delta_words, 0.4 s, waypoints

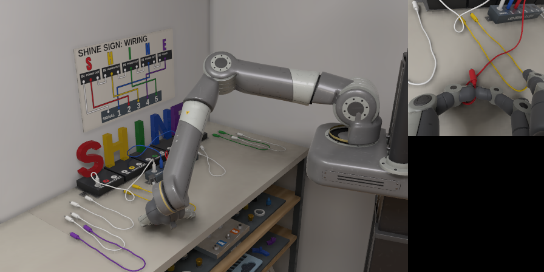R -139 784 1182, -18 69 70, 90 -17 40, 0, tips 0 -12 158, 30 94 176, 0 7 161, -30 96 176. Base. Camera 804, 0 40 92, 100 1 0

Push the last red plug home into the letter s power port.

R right 0 tipaway 0 open 56t500471506i500528482m500532505r500527483 B500500500
